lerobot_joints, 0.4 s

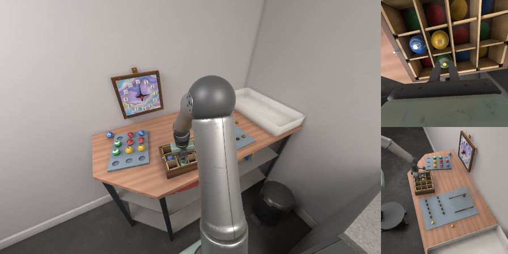R joints 18 26 7 116 -5 38 4, 481 -98 72, 0 0 -100, -21 -98 0, 19. Torso joints 530. Camera 9 109 704, 69 -37 -62, -47 -88 0
{"j1.pos": 18.2, "j2.pos": 26.0, "j3.pos": 6.8, "j4.pos": 116.2, "j5.pos": -4.8, "j6.pos": 38.0, "j7.pos": 4.0, "grip.pos": 18, "t1.pos": 530.0}

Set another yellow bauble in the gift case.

{"j1.pos": 15.7, "j2.pos": 25.8, "j3.pos": 7.7, "j4.pos": 110.8, "j5.pos": -4.8, "j6.pos": 43.6, "j7.pos": 4.9, "grip.pos": 18, "t1.pos": 530.0}
